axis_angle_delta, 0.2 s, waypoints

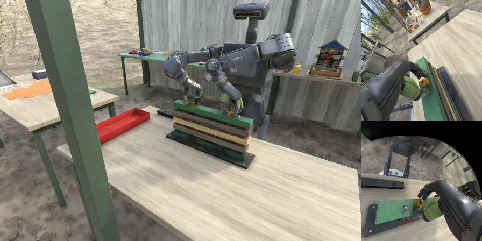R 502 -98 1012, -2 0 -100, -83 55 2, 29, tips 15 24 124, 24 69 125, 6 69 125, -10 40 66, -22 39 59. L 508 112 1011, 0 0 -100, 12 -99 0, 30, tips 15 -24 125, 23 -69 125, 6 -70 125, -10 -40 66, -22 -39 59. Base. Camera 1325 435 1399, -72 -53 -45, -59 81 0

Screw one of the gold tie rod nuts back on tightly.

right position: 0.1 0.1 0.0; gripper: 2.3; thumb: 0.0 0.3 0.0; index: 0.0 -0.4 0.0; middle: 0.0 -0.5 0.0; ring: 0.0 0.1 0.0; little: 0.0 0.0 0.0
left position: 0.0 0.0 0.0; gripper: 2.3; thumb: 0.0 -0.5 0.0; index: 0.0 0.4 0.0; middle: 0.0 0.5 0.0; ring: 0.0 0.0 0.1; little: 0.0 0.0 0.1
base: 0.0 0.0 0.0
